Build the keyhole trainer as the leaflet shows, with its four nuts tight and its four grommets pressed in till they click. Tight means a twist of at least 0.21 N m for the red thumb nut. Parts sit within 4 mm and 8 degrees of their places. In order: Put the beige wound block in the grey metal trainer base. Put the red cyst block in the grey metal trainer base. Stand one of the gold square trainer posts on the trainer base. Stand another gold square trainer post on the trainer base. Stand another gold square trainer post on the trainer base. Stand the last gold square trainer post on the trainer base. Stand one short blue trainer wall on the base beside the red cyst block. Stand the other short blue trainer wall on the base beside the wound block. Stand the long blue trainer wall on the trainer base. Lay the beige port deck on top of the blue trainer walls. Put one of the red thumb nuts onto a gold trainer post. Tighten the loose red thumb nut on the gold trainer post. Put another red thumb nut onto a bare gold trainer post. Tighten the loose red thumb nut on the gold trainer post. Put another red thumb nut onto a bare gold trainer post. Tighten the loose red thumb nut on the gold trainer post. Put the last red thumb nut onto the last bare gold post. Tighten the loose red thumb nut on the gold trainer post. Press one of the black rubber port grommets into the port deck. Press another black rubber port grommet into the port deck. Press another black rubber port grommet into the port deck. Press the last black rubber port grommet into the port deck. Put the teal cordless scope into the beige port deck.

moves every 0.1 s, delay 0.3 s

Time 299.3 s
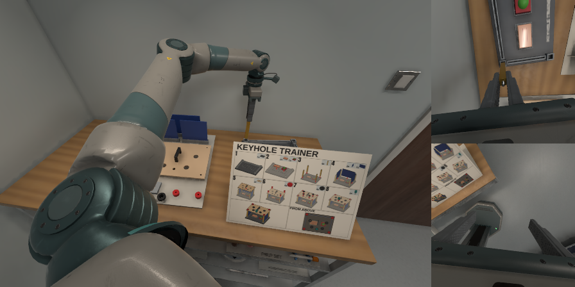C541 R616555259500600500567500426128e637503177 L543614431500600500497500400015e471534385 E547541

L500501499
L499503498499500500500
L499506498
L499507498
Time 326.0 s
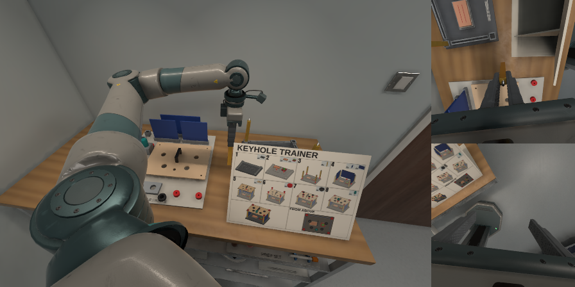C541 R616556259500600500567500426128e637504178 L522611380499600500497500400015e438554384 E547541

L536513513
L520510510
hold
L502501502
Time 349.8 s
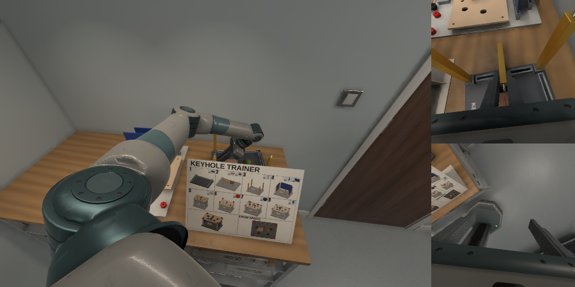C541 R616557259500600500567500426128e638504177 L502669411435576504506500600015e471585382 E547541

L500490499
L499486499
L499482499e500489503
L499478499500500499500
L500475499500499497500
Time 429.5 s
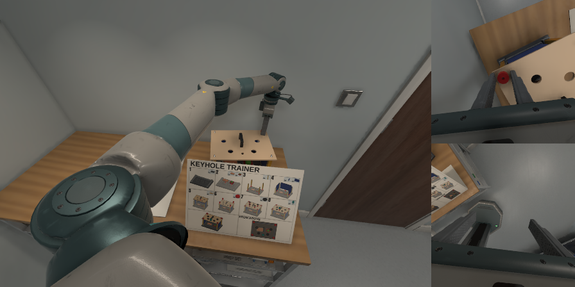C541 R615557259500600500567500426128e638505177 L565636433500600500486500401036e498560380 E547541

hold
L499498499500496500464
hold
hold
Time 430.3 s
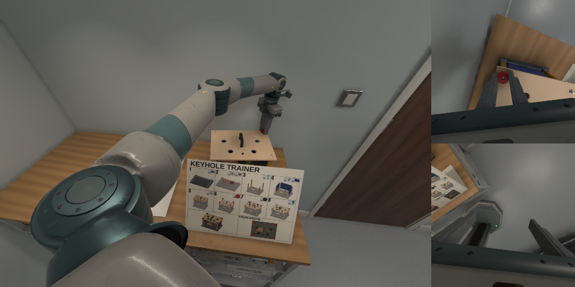C541 R615557258500600500567500426128e638505177 L565636433499600500536500407025e498560380 E547541

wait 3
L499498498500521499500
L499498498500542499500
L499498498500558499500
L499497498500564500500
L499497499500566500500
L499497499500566500500
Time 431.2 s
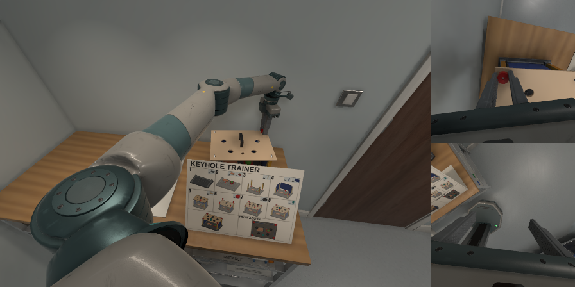C541 R615557258500600500567500426128e638505177 L565636433500600500502500400025e498560381 E547541

L499497499500567500500
L499497498500567499500
L499497498500567499500
L499497498500567499500
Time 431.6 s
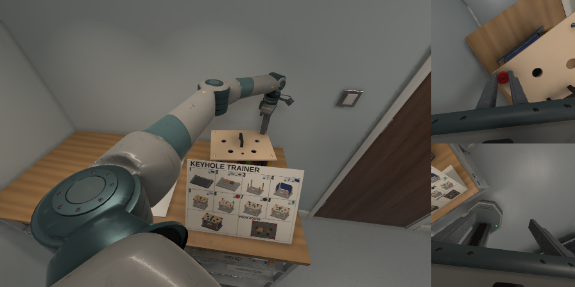C541 R615557258500600500567500426128e638505177 L565636433499600500435499424025e498561380 E547541

L499497499500567500500
L500497499500568500500
L500497498500568500500
L500497498500564499500
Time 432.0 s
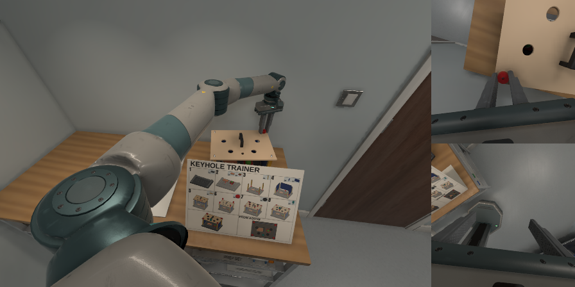C541 R615557258500600500567500426128e638505177 L565636433500600500401500488025e498561380 E547541

L499497498500547499500
L499497498500527499511
hold
hold
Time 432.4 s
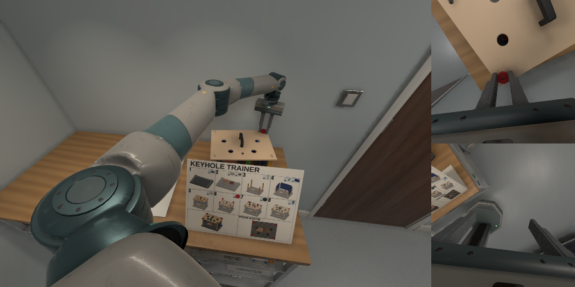C541 R615557258500600500567500426128e638505177 L565636433499600500416500554025e498561380 E547541

hold
L499500499500496500500
L499500499500479500500
L499500499500459500500
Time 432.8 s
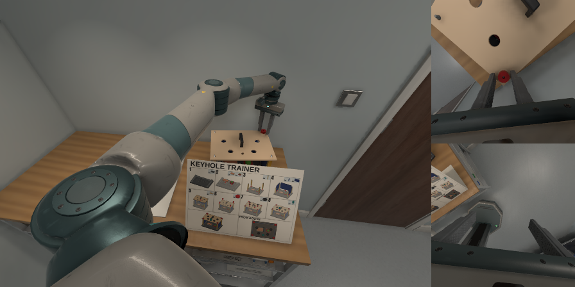C541 R615557259500600500567500426128e638505177 L565636433500600500422500562036e498561381 E547541

L499499498500444500500
L498499498500437500500
L498498498500434500500
L498499499500433500500
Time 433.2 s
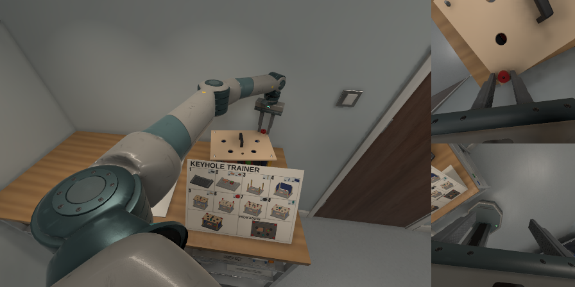C541 R615557259500600500567500426128e638505177 L565636433500600500405500532036e498561380 E547541

L499499499500433500500
L499499499500433500500
L499499498500433500500
L499499498500433500500
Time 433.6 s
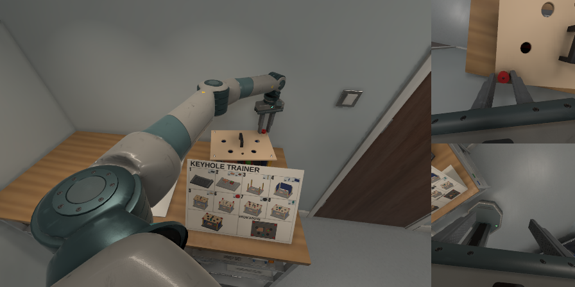C541 R615557259500600500567500426128e638505177 L565636433500600500408500460036e498561381 E547541

L499499498500433500500
L499498499500433500500
L499498499500433500500e507498498
L499499499500436500500
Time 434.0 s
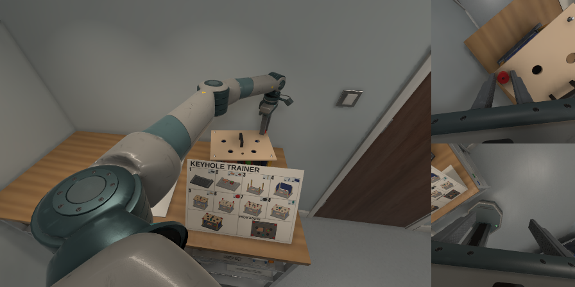C541 R615557259500600500567500426128e638505177 L565636433500600500459500409036e498561381 E547541

L499499498501453500500
L499498498
L498498498500489500500
L498498499500496500464
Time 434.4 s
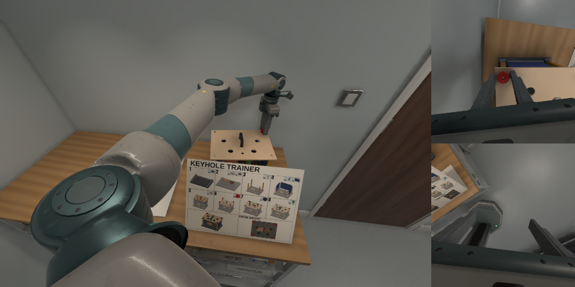C541 R615557259500600500567500426128e638504177 L565636433500600500527500404036e498560381 E547541

hold
hold
L499499498
L499499498500504500500
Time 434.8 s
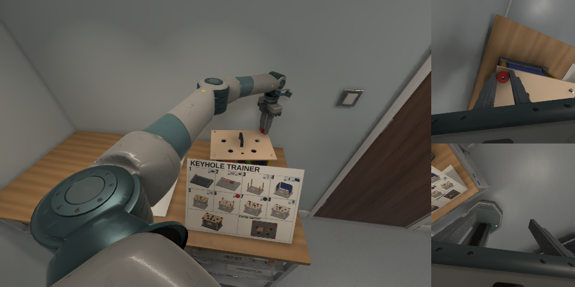C541 R615557259500600500567500426128e638504177 L565635433500600500536500407026e497560381 E547541

L499499498500521500500
L499499498500541500500
L499499498500556500500
L499499499500563500500
L499499499500566500500
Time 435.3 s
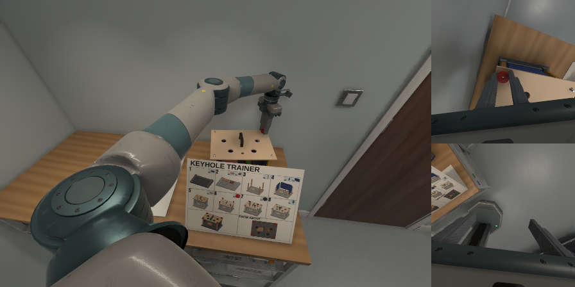C541 R615557259500600500567500426128e638504177 L565635433500600500525500403026e497560381 E547541

L499499499500567500500
L499499499500567500500
L499499499500567500500
L499499499500567500500
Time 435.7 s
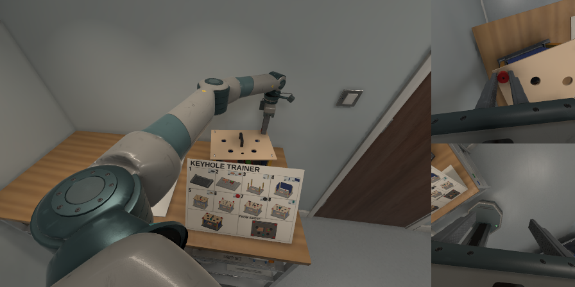C541 R615557259500600500567500426128e638504177 L565635433500600500458500409026e498560381 E547541

L499499498500567500500
L499499498500567499500
L499499498500567499500
L499499499500567499500
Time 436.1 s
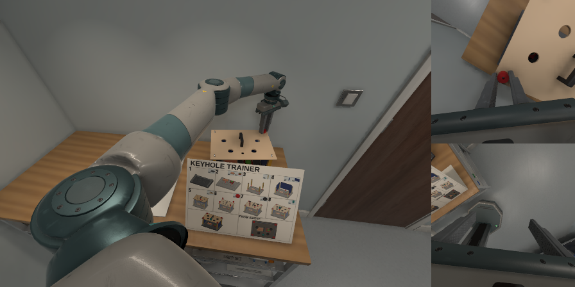C541 R615557259500600500567500426128e638504177 L565635433500600500408499461026e498560381 E547541

L500499499500564500500
L500499499500547500500
L500499498500527500510
hold
